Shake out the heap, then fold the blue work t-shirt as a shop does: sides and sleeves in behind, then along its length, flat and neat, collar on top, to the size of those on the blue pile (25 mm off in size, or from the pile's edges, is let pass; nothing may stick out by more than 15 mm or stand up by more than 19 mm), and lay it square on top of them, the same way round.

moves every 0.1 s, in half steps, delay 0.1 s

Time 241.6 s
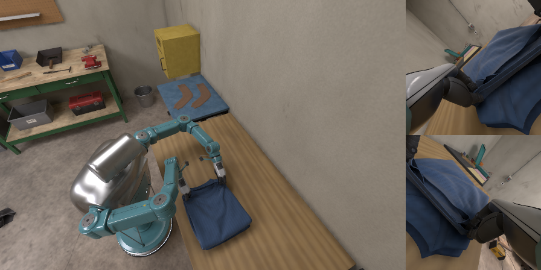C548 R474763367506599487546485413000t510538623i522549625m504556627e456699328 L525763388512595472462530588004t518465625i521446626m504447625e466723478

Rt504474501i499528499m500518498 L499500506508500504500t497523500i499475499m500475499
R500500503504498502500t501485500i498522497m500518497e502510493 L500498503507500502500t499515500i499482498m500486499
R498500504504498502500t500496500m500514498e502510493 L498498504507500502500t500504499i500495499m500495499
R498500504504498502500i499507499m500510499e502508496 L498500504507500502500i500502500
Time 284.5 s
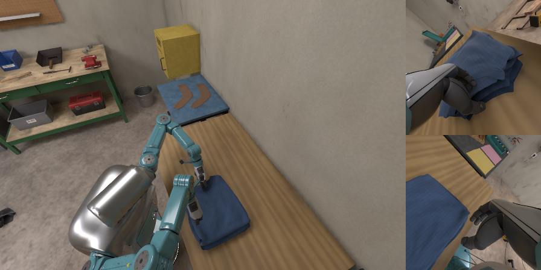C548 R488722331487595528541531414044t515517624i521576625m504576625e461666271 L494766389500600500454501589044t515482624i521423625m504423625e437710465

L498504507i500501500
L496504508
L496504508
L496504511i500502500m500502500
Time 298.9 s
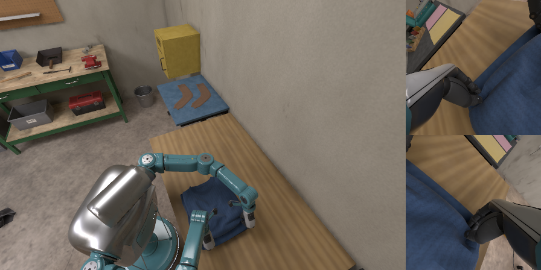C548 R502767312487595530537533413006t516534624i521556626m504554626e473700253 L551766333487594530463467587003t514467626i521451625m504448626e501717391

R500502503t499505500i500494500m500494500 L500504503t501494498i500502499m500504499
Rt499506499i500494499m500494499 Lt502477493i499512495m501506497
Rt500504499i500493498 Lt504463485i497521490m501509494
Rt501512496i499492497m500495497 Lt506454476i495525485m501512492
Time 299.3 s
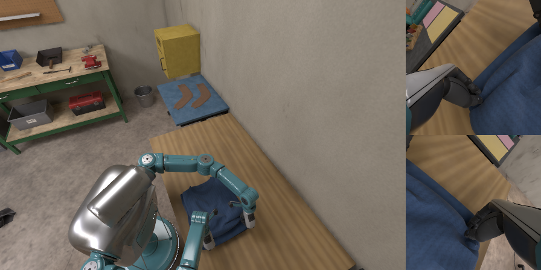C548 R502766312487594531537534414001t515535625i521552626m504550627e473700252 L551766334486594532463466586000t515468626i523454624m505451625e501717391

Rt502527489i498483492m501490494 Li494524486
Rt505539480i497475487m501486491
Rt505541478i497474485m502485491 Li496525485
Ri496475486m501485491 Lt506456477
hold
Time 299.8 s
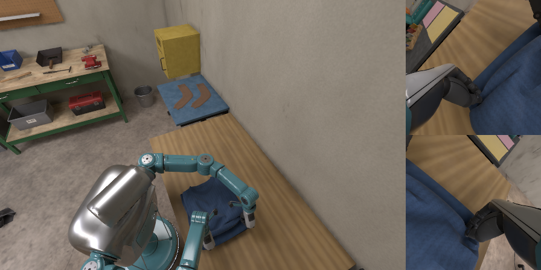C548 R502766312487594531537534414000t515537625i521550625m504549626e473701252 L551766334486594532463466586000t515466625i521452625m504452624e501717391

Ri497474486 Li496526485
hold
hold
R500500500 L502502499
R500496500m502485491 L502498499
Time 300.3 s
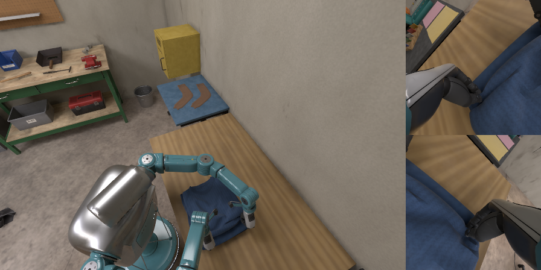C548 R502766312487594531537534414000t515537625i521550626m503549626e473700252 L551766334486594532463465586000t515465625i521452625m504452624e501716390

R502494499 L502496496
R502494496 L504496495
R504496495501500502500 L504498495
R502498493 L502500493
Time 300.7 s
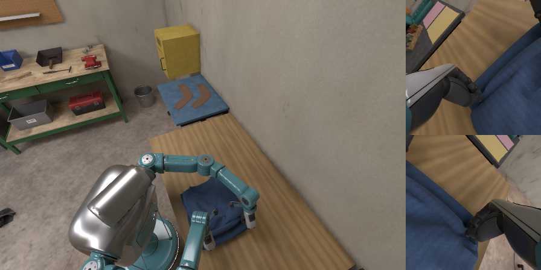C548 R502765311486594531537534414000t515537625i521550625m504548626e473700251 L552765333486594532463465586000t515464625i521452625m504452624e501716389

R504500492 L504500492
R504500492 L504500492
R505502491 L504500492
R505502491 L505500491
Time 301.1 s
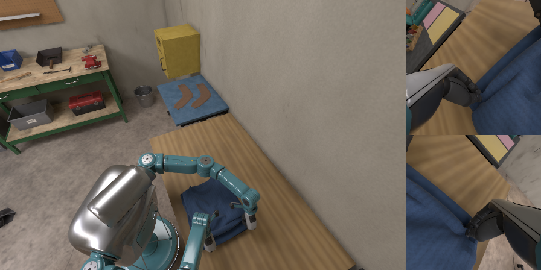C548 R503765310486594532537535414000t515537625i521550625m504548626e472700250 L552765332486594532463466586000t515464625i521452625m504452624e501716388

R505500491 L504500489
R504500489 L504502489
R506500488 L506502488
R507500487 L506500488
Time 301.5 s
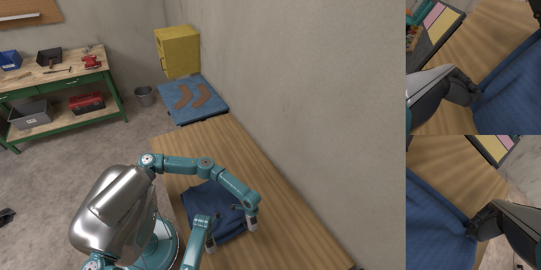C548 R504765307486594532537535414000t515537625i521550625m504548626e472700249 L553765329486594531463466586000t515464625i521452625m504452624e501716385

R507500487 L505500486
R506502488 L506502488
R504502492 L504502492
R502500496
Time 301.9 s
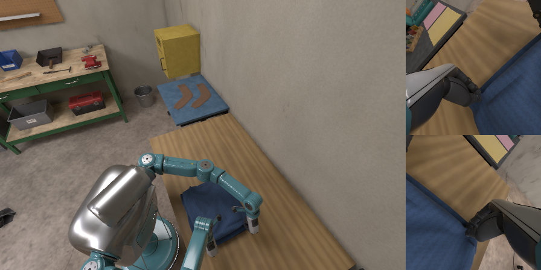C548 R505765305486594532537535414000t515537625i521550625m504548626e471700247 L554765327486594531463466586000t515464625i521452625m504452624e501715380

hold
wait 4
R502500496 L502500496
R504500495 L504500495
R502502493 L504500492
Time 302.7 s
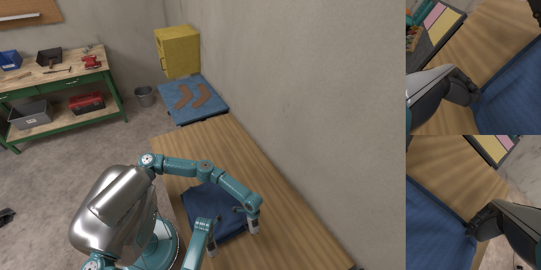C548 R505765304486594532537534414000t515537625i521550625m504548626e471700247 L554765327486594531463466586000t515464625i521452625m504452624e501715379

R502502493 L504502492
R504500492 L504500492
R504500492 L502500493
R502500493 L502500493
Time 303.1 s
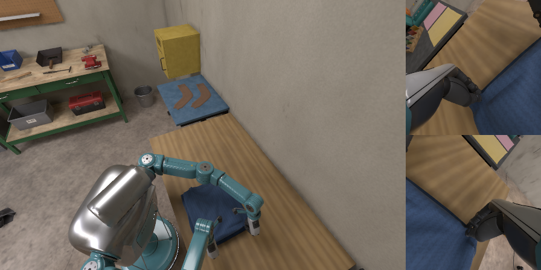C548 R506765303486594532537535414000t515537625i521550625m504548626e471700245 L555765325486594531463466586000t515464625i521452625m504452624e500715376

R504500495 L502502493
R502500496
hold
hold
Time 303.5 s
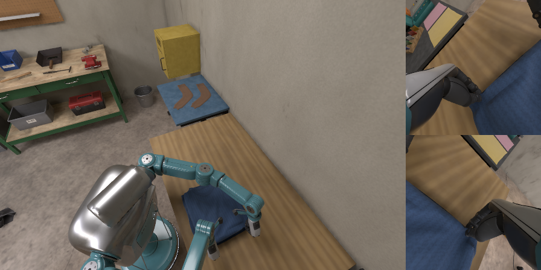C548 R506765302486594532537535414000t515537625i521550625m504548626e470700245 L555765324486594531463466586000t515464625i521452625m504452624e500714375

L502500499
hold
hold
hold
R502502499497500500500t505535482i498478488m501490493 L502502499499500498500t505464482i497522488m501507495
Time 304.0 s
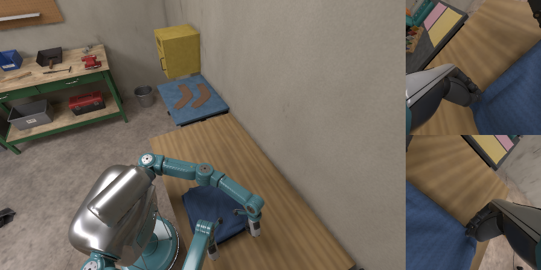C548 R506765302486594532537534414000t515537625i521550625m504548626e470700245 L556765324486594531463466586000t515464625i521452625m504452624e500714374

R503504498496500498500t502515493i499497497m500505498 L500504497496500498500t502485493i499500499m500493499
R502504496495500496500t500490500i500518501m499524502 L502504496493500498500t501511500i500480501m500483501
R500502497495500496500t500479500i500522501m498526501 L502504496493500498500t500521500i500476501m500479501
R502502496493500498500t500474501i500524500m499521500 L503502498495500496500t500525501i500477499m501481501
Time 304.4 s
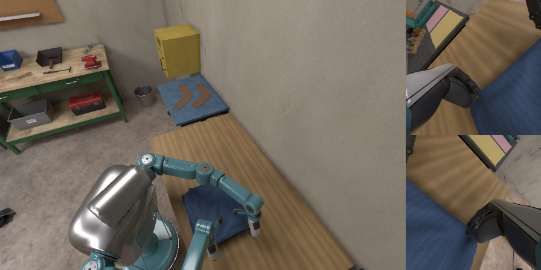C548 R507766301488595529537531413010t515536623i521559626m504562626e471700245 L556766323488595528462469587009t515465624i521441626m504441624e500715376

R502502496t500485500i500514499 L502502496496500498500t500514500m500486501
R502502496496500498500t500495500i500505499m500503499 L503502498494500499500t500504500i500495499m500493500
R501502494495500496500 L502502496493500498500m500497500
R502502496493500498500t500501500 L502502496495500496500
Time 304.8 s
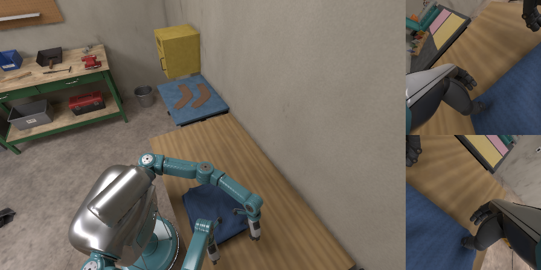C548 R507766300489596525538528412046t515516624i521577625m504577625e471700246 L556766322489596525462473588045t515484624i521423625m504424625e501716378

R502500496493500498500 L502502496495500496500
R502500496493500498500 L501502494493500498500
R502502496 L502502496e500496507
R504502495496500498500 L502502496496500498500t500499500
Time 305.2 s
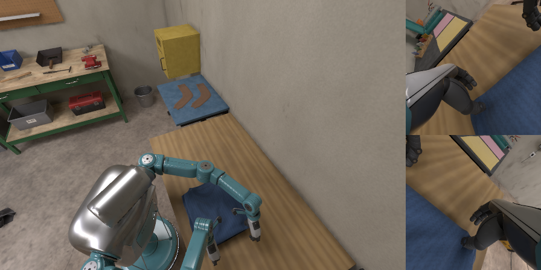C548 R508766299491597521538522410045t515517624i521576625m504577625e471699248 L557767321491597521461477589045t515484625i521423625m504424625e501717381

R502502493495500496500 L502500493493500498500
R502500493493500498500 L502500493493500498500
R502500496493500498500 L504500495493500498500
Lt500498499
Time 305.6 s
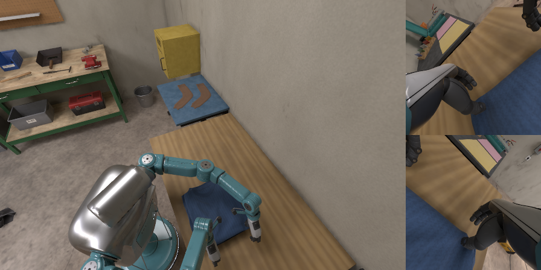C548 R508766298493598517539519410045t515517624i521576625m504577625e471699248 L557766320493598517461482590045t515484625i521423625m504424625e501717382

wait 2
Lt500498500
Rt500501500
R500502500t500501501
Re500494503 Lt500498500
hold
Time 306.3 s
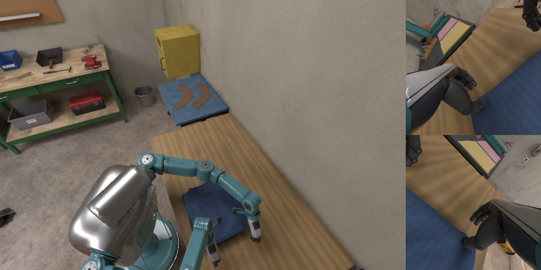C548 R508767298493598516539517409045t515517625i521576625m504577625e472698249 L558766320493598516461483590044t515483624i521423625m504424625e501718382

Rt500501500
hold
hold
R500472500 L500472500
R500444500 L500444500
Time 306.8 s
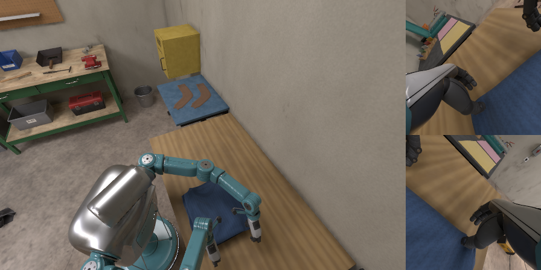C548 R508766298493598516539517409044t515517625i521576625m504577625e471697249 L558766320493598516461483590044t515483624i521423625m504424625e501717382

R500432500 L500432500
R498438501501500502500 L500436500503500500500t500501500
R498444504504498502500t500500499 L500442503
R495446506504498502500 L496446508504500502500
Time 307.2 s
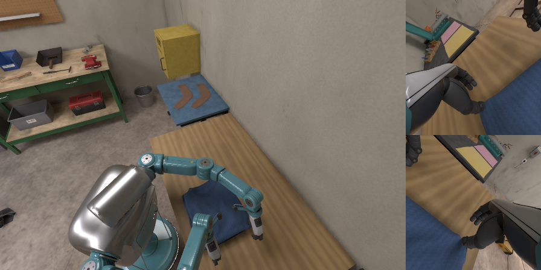C548 R508753298493598517539518410044t515518625i521576625m504577625e469691248 L558752320493598517461482590043t515482624i521423625m504424625e501710381

R491448515504498502500e491468505 L494450515505500504500
R487450520504498502500e490456513 L491450522505500504500
R484452528504500502500e486454518 L490452530504500502500
R480454533505500504500e491464522 L488452537506500501500
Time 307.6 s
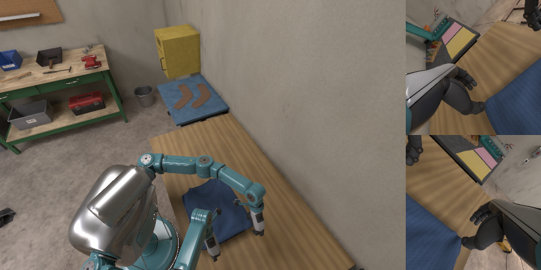C548 R506742301491598520540522411044t515518624i521576625m504577625e467683250 L556742324491598520461478590044t515482624i521423625m504424625e501704383

R476456541505498504500e491466525 L486456544507500502500
R473456544504498502500e485454529 L481456547505500504500
R468460550504498502500e488462534 L480460556505500504500
R466462557505498504500e492472536 L479462561504500502500
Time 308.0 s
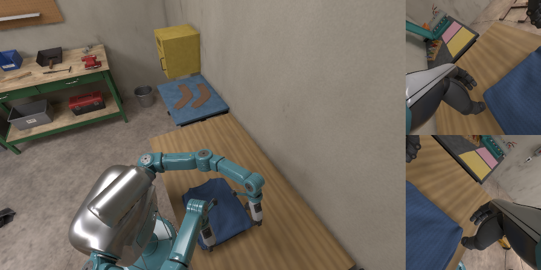C548 R501732310490597523540525412044t515518624i521576625m504577625e465675257 L553732333490597523462475589044t515482624i521423625m504424625e501700391

R462466562505500504500e491472540 L477468565505500504500
R460468566505500504500e483462551 L476468571505500504500
R456470571504498502500e483466553 L473470576505500504500
R458474567504498502500e488478550 L473476574504500502500
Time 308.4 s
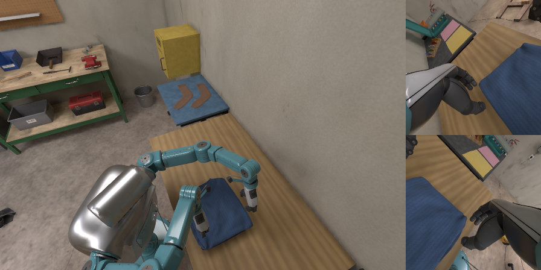C548 R493726322488596526540529413044t515518624i521576625m504577625e463670264 L549726346489596526462471588044t515482624i521423625m504424625e500698401

R473486544504500502500 L484486548
L495494516501500502500
R500500500
hold
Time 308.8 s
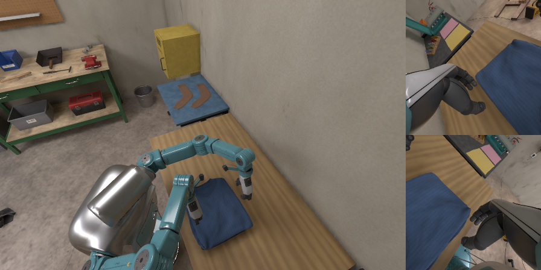C548 R487723331487595528540531414044t515518624i521576625m504577625e461667271 L545722356488595528462470587044t515482624i521423625m504424625e498697409

hold
hold
B499501500
B496505500
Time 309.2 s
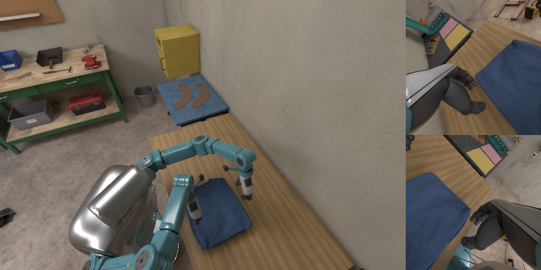C548 R487723331487595528540531414044t515518624i521576625m504577625e461667271 L545722356488595528462469587044t515482624i521423625m504424625e498697409

B491513500
L498500504 B484523500
B478531500
B472538500
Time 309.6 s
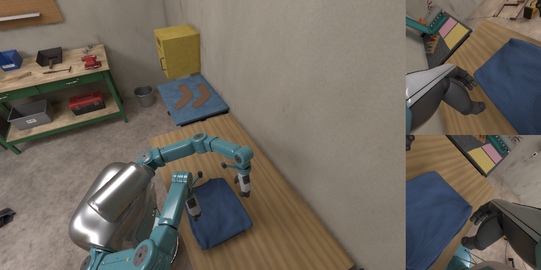C548 R484723339486595528540531414044t515518624i521576625m504577625e457667281 L541722364488595528463469587044t515482624i521423625m504424625e493697420

B468544500
B465549500
B464551500
B463552500
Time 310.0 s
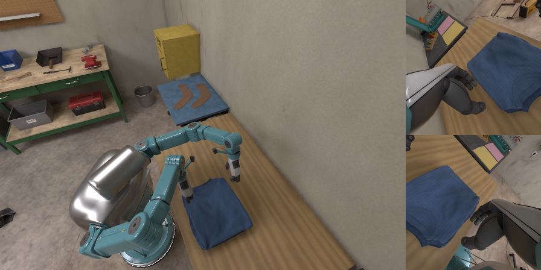C548 R475723359487595528540531414044t515518624i521576625m504577625e449667299 L533722383488595528462469587044t515482624i521423625m504424625e485697437

B463551501
B465549501
B468544500
B472539500
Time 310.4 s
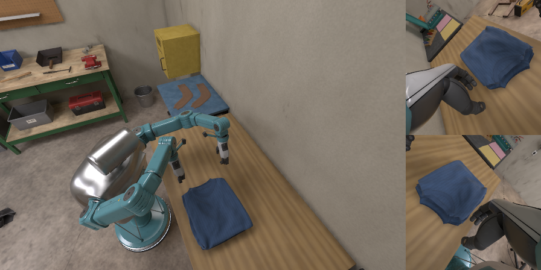C548 R463722388487595528541531414044t515518624i521576625m504577625e436667330 L520722413488595528462469587044t515482624i521423625m504424625e472697468

B477532500
B483524500
B489515500
B495506500
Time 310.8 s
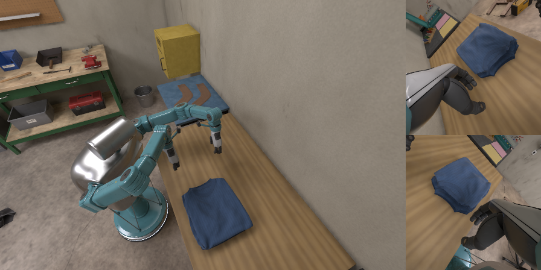C548 R456723403487595528541531414044t515518624i521576625m504577625e430667343 L514722428488595528462469587044t515482624i521423625m504424625e466697481

hold
hold
hold
hold
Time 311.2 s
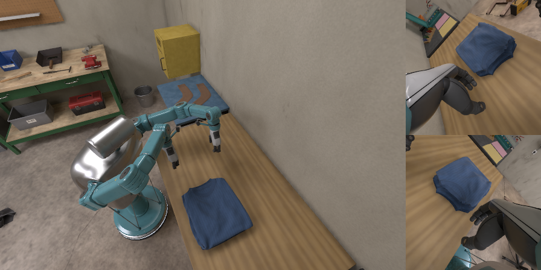C548 R456723403487595528541531414044t515518624i521576625m504577625e430667343 L513722428488595528462469587044t515482624i521423625m504424625e466697481

hold
hold
R508510484487496493500 L503512485486504495500
R517522469476492485500 L505522471473506491500
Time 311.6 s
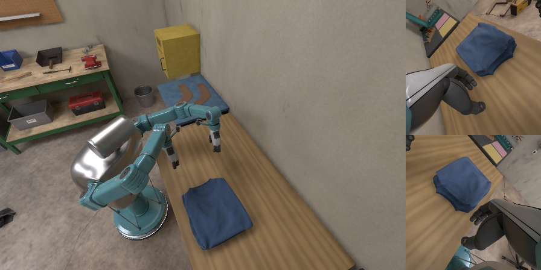C548 R456723403487595527541530414044t515518624i521576625m504577625e430666343 L513723427488595527462470588044t515482624i521423625m504424625e466699482

R520530464471490482500 L507530467467506490500
R520532464470490480500e504506512 L507532467466508488500
R520534464470490480500e513518510 L507536467466508488500
R519538465470492480500e520528510 L507538470466508488500
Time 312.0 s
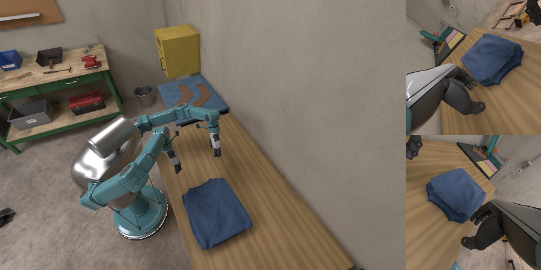C548 R461729394499600506550506413044t515518624i521576625m504577625e431668345 L515729419497600505466495594044t515482624i521423625m504423625e465708488

R518542468470492480500e526540508 L507540470467508490500
R517544469470490480500e529548508 L507542470467508490500
R517546469471490482500e529552508 L507546470466506488500
R516546472471492482500e523544513 L508548471466506488500
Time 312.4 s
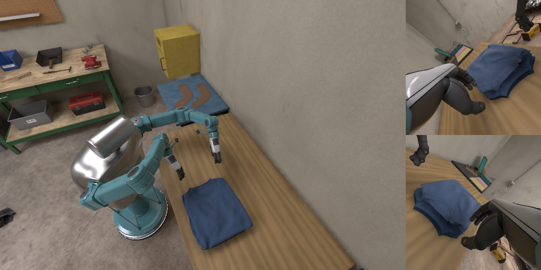C548 R465737388511598487554483417044t515518624i521576625m504577625e435674346 L517736413503599484471517594044t515482624i521423625m504423625e464717492

R515548473470492480500 L508550474466508488500
R515550473470492480500 L508552474467508490500
R515552473475494484500 L509554473471504492500
R513554475479496486500 L508556471475502494500
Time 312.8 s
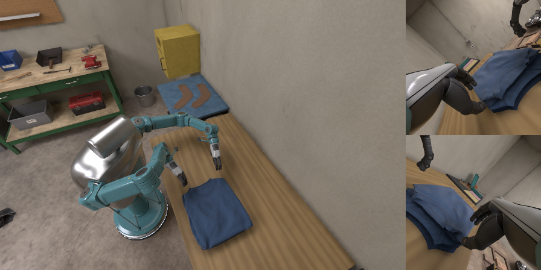C548 R469748380527590465554456429044t515518624i521576625m504577625e439684352 L519748405510590457479544587044t515482624i521423625m504423625e460733493

R513558475483498488500 L509560473478502494500
R513558477486500488500e508536527 L508560474481500495500
R509538485492500493500 L503540485
hold
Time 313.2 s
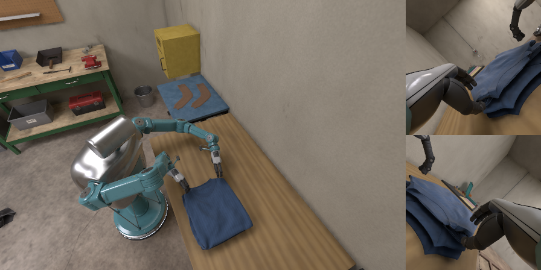C548 R472760375535582455551443435044t515518624i521576625m504577625e441691357 L520760399513582444481557580044t515482624i521423625m504423625e457744489

R500500500500500500500 L500500500
hold
hold
hold
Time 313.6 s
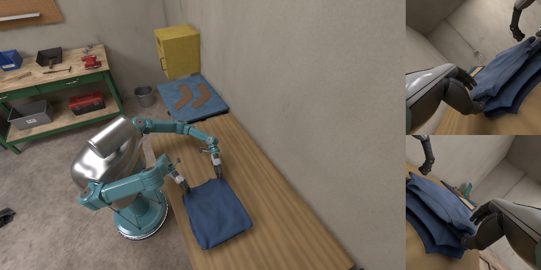C548 R472760374535582455551443435044t515518624i521576625m504577625e441691357 L521760399513582444481557580044t515482624i521423625m504423625e457744489

hold
R502498499 L500498497
hold
hold
hold
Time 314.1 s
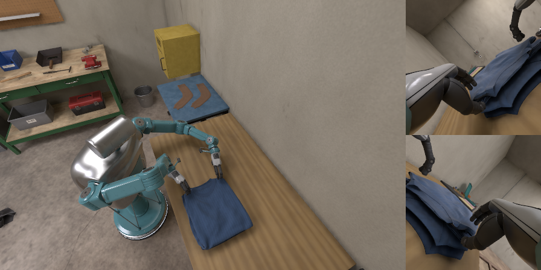C548 R473760374535582455551443435044t515518624i521576625m504577625e441690357 L521760399513582444481557580044t515482624i521423625m504423625e457744489

R504500495 L501500494
R507500487 L503500488
R511502484e505508481 L503500485
R511502484 L503502485
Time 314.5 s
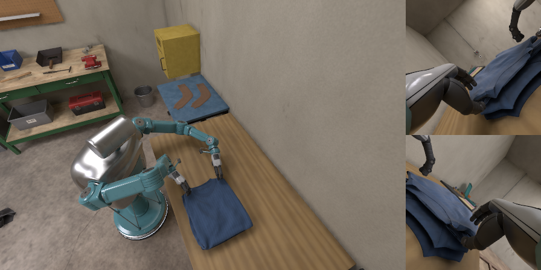C548 R474760372535582455551443435044t515518624i521576625m504577625e441691354 L521760397513582444481557580044t515482624i521423625m504423625e458744487

R510500487 L503502485
R510500487 L503500485
R509500485e504508482 L503500485
R511502484e504508479 L505500484
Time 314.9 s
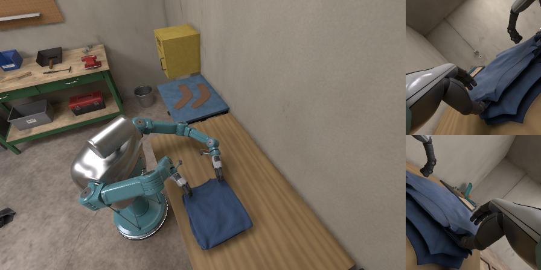C548 R476760370535582455551443435044t515518624i521576625m504577625e442691352 L522760394513582444481557580044t515482624i521423625m504423625e459744485

R510502487e504508482 L505500484
R512502486e503508485 L503502485
R510500487e502506483 L503502485e505494491
R510500487e502506486 L503500485
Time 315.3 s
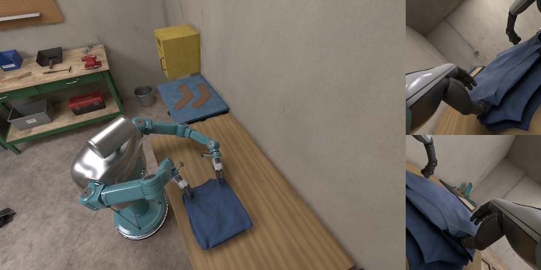C548 R478760366535582455551443435044t515518624i521576625m504577625e443693347 L523761390513582445481557580044t515482624i521423625m504423625e460743482

R507500492
hold
L500500500
hold
hold
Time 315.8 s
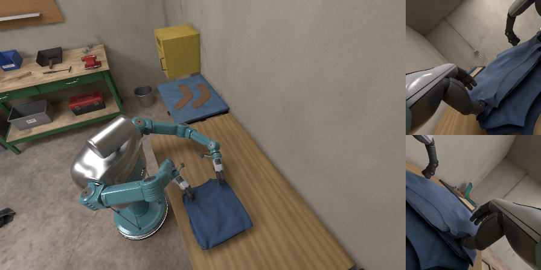C548 R479760365535582455551443435044t515518624i521576625m504577625e443693346 L523760389513582444481557580044t515482624i521423625m504423625e461743481

hold
R500502500t500504500i500496500m500495500 L500502503t500495500i500504500m500505500
hold
R500504500t500504500i500496500m500495500 L500504503i500504500
R498504501t500503500i500496500m500495500 L500504503t500497500i500504500m500505500
Rt500503500i500496500m500495500 L499504506t500497500i500504500
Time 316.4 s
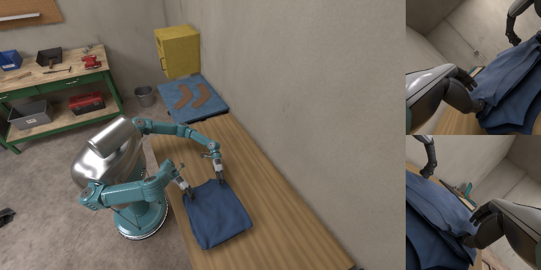C548 R479761365535582455551443435036t515521624i521572625m504571625e443694346 L523761389513582444481557580035t515478624i521428625m504428625e460743481

R498502501t500503500i500496500m500495500 L499502506t500497500i500504500m500505500
R498502501t500503500i500496500m500495500 Lt500497500i500504500m500505500
R498504501t500503500i500496500m500495500 L500502503t500496500i500504500m500505500
Rt499503500i500496500m500495500 L501502504i500504500m500505500
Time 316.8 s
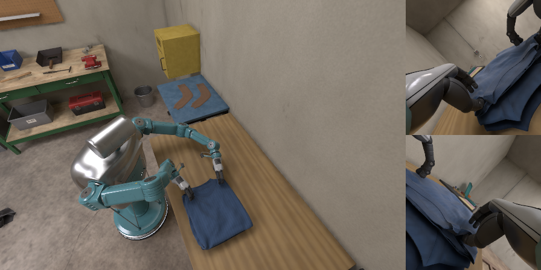C548 R479761366535582455551443435028t516524624i521568625m504566625e443694346 L523761390513582444481557580027t515475624i521432625m504434625e460743482

R498502504t499504500i500496500m500495500 L499502506t500496500i500504500m500505500
R498502504t500504500i500496500m500495500 L498502504t500496500i500504500m500505500
R496502505t500504500i500496500m500495500 L498502504t500496500i500504500m500505500
R497502502t500504500i500496500m500495500 L501504504t500496500i500504500m500505500
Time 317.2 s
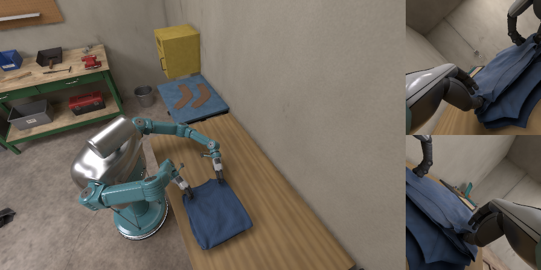C548 R478762366535582455551443435017t515528624i521562625m504559625e443695347 L522762391513582444481557580016t516470624i521438625m504441625e460744483

R495502504t500504500i500495500m500495500e499498508 L499504506t500496500i500504500m500505500
R496502505t500504500i500495500m500495500e499496511 Lt499496500i500505500m500505500
R496502505t500504500i500495500m500494500e499498508 L498500504t499496500i500505500m500505500
Rt500504500i500495500m500494500e499500506 Lt500495500i500505500m500506500
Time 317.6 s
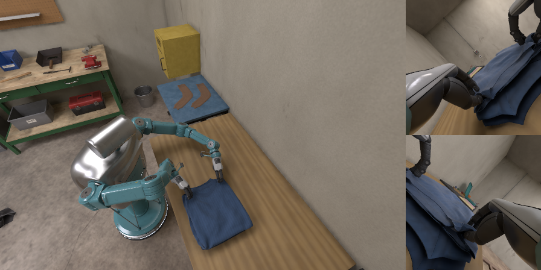C548 R478762367535582455551443435007t515533624i521556625m504553626e443694349 L522762392513582444481557580006t515466624i521443625m504447626e459744484

Rt500505500i500495500m500494499 Lt500495500i500505500m500505500
Rt500505500i500495500 L500502500t500495500i500505500m500505500
Rt500506500i500494499 Lt500494500i500506499
Rt500508499i500494498 Lt500493500i500507499m500503499
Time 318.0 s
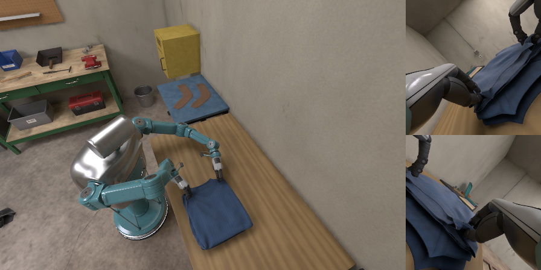C548 R477762368535582455551443435002t515534625i521552626m503550627e443694349 L522763393513582444481557580000t515463625i521447626m504451627e459744483

Rt501518494i499489495m501492496 Lt501490497i499507497m500505497
Rt503532486i498480490m502487493 Lt502475489i498517492m501510494
Rt505542477i497472485m502483490 Lt504461479i496526487m501514491
Lt506456476i498528485m501515491
